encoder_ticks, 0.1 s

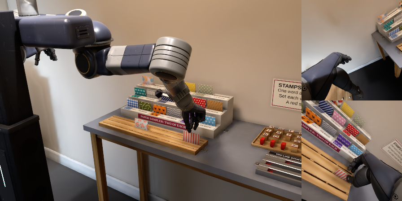R joints 99 94 -124 113 38 -24 57, 385 -416 84, 7 -1 -100, 99 -14 7, 13, tips 15 33 125, 24 61 126, 6 61 125, -10 40 66, -21 39 59. L joints -24 109 70 121 -80 -101 -95, 372 349 320, 0 0 -100, -100 0 0, 96, tips 15 12 123, 21 -106 124, 4 -106 125, -13 -107 122, -28 -104 102. Torso joints 573. Base. Camera -626 -808 589, 82 47 -33, 48 -88 -5
3175,3114,632,3335,2477,1774,2701,13,15,33,125,24,61,126,6,61,125,-10,40,66,-21,39,59,1771,3290,2849,3422,1143,893,962,96,15,12,123,21,-106,124,4,-106,125,-13,-107,122,-28,-104,102,573,0,0,2048

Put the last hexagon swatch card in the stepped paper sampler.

3172,3114,632,3335,2482,1769,2701,13,15,33,125,24,61,126,6,61,125,-10,40,66,-21,39,59,1771,3290,2848,3422,1143,893,962,96,15,12,123,21,-106,124,4,-106,125,-13,-107,122,-28,-104,102,573,0,0,2048
